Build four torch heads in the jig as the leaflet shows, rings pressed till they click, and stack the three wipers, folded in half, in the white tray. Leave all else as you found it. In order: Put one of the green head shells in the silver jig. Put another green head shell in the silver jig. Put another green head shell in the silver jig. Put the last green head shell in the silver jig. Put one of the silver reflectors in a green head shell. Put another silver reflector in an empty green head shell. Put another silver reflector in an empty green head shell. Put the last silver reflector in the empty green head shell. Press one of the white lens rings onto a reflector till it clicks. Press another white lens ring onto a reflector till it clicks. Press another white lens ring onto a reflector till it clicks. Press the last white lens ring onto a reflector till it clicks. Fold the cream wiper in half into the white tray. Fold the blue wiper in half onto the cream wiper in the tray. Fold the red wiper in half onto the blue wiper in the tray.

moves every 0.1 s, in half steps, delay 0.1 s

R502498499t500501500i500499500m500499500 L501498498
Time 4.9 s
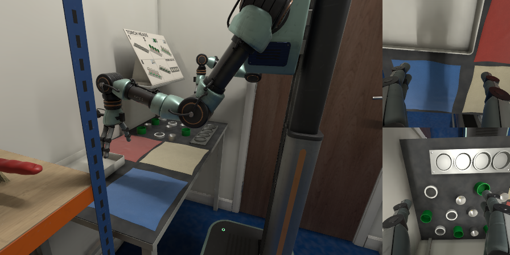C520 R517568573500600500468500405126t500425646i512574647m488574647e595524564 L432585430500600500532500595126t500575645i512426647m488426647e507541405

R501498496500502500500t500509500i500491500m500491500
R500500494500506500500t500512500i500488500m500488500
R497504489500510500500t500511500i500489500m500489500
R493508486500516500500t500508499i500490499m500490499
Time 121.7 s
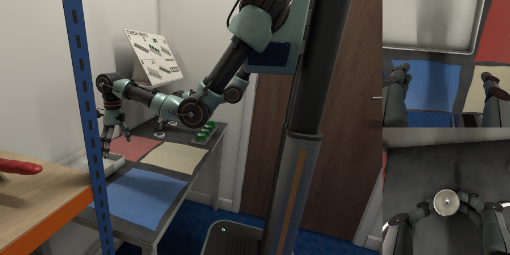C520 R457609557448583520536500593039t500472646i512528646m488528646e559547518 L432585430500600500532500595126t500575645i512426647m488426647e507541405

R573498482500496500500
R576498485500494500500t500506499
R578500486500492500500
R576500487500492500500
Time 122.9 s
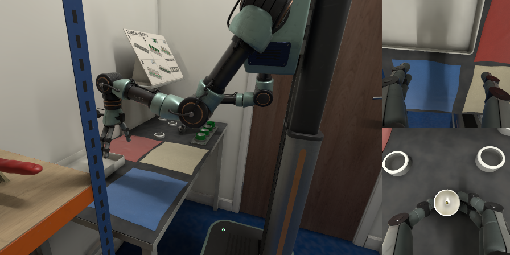C520 R491610551446583514526500597039t500472645i512528647m488528647e597550518 L432585430500600500532500595126t500575645i512426647m488426647e506541405

hold
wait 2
Rt500502500i500498500m500498500
Rt500501500i500499500m500500501
Rt500498500i500502500m500502500
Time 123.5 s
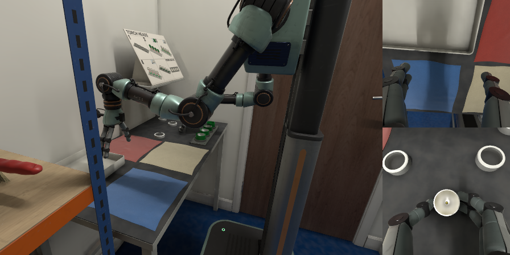C520 R491610551446583514526500597040t500471646i512528647m488528647e598549518 L432585430500600500532500595126t500575645i512426647m488426647e506541405

Rt500497500i500503500m500503500
Rt500496500i500504500m500505500
Rt500492500i500508500m500509500
Rt500492500m500512500
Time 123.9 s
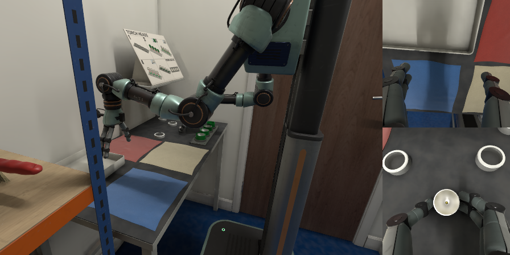C520 R491610551446583514526500597045t500468646i512531647m488530647e598549518 L432585430500600500532500595126t500575645i512426647m488426647e506541405

Ri500506500m500512500
Rm500509499
Rm500506499
hold
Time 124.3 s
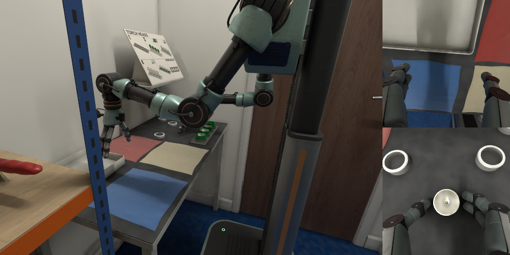C520 R491610551446583514526500597061t500461646i512537647m488541646e598549518 L432585430500600500532500595126t500575645i512426647m488426647e506541405

Rm500498500
Rm500496501
Rm500495501
hold
R501498498501500498500m500497500
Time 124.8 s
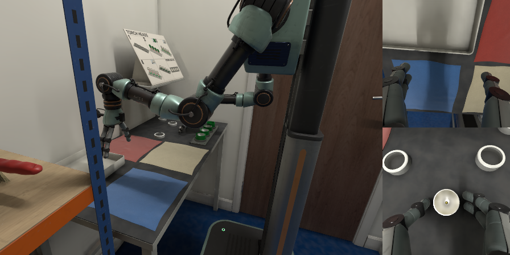C520 R491610551446583514526500597061t500461646i512538647m488540647e598549518 L432585430500600500532500595126t500575645i512426647m488426647e506541405

R500498500499498496500
R500498500498496493500
R500496500499492489500
R500494500498488485500
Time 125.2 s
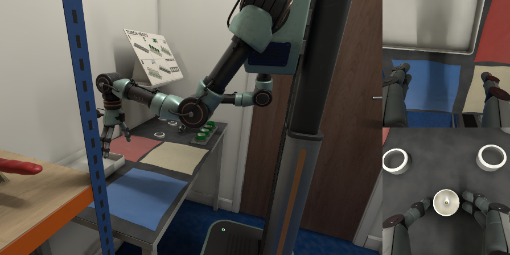C520 R491610551448585513524500597060t500461646i512538647m488538647e596550518 L432585430500600500532500595126t500575645i512426647m488426647e506541405

R499492502495486480500
R498492501496484476500
R498494501496482476500
R498494499498482477500
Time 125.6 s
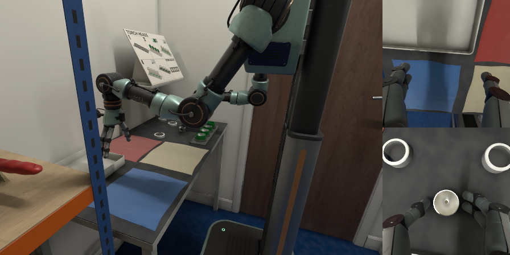C520 R491610551460591506514499599060t500461646i512538647m488538647e590550522 L432585430500600500532500595126t500575645i512426647m488426647e506541405

R500494500499484475500
R498496499499482475500
R498498499500482477500
R498498499502482478500
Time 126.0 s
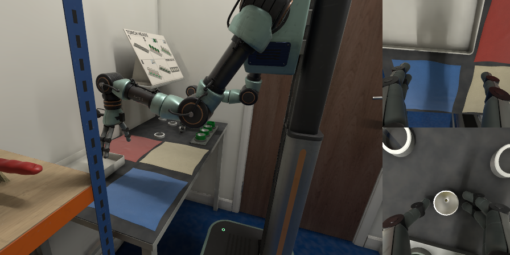C520 R490609551477597501501499600060t500461646i512538647m488538647e579549524 L432585430500600500532500595126t500575645i512426647m488426647e506541405

R498496499502482478500
R496496499501482480500
R499498498501486482500
R500498500502490486500
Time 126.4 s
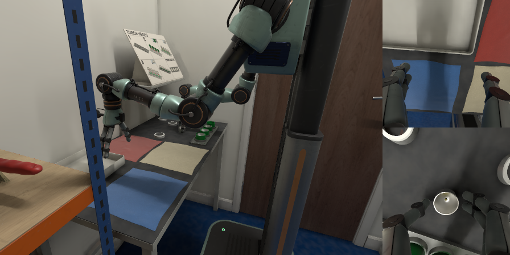C520 R490609551492600499487500599060t500461646i512538647m488538647e569548523 L432585430500600500532500595126t500575645i512426647m488426647e506541405

R500498500500492492500
R501498498501496496500
hold
hold
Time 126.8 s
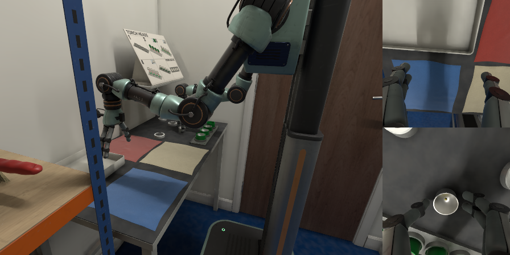C520 R490609551500600500481500598060t500461646i512538647m488538647e565548523 L432585430500600500532500595126t500575645i512426647m488426647e507541405

R502498501500500500500
hold
Rt500505500i500495500m500495500
hold
Rt500505500i500495500m500495500
